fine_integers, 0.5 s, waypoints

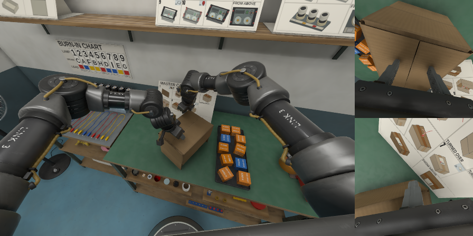R 721 -107 191, 34 3 -94, 64 -74 21, 0. L 535 -45 209, 28 -33 -90, 75 67 -1, 64. Base. Head -5 47. Camera 129 -6 759, 68 -6 -73, -9 -100 0
72065,-10660,19068,27964,10955,5020,0,53480,-4478,20877,11108,24914,-2634,6432,0,0,0,-873,8133

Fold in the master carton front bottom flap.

71543,-11206,18951,27987,10953,4932,0,53578,-4327,20405,11164,24943,-2581,6433,3,0,-2,-895,8141
